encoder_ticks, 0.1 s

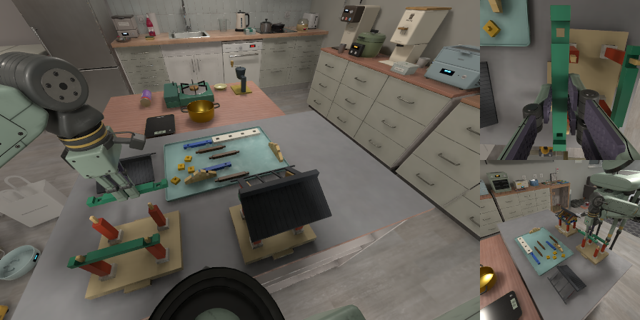R joints -91 107 62 120 61 104 51, 546 158 1000, 1 1 -100, -100 -3 -1, 17. Torso joints 601. Base. Camera 234 -25 1334, 68 -21 -70, -30 -95 0
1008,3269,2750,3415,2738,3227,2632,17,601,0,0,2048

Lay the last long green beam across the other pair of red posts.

952,3268,2762,3425,2747,3215,2710,9,601,0,0,2048
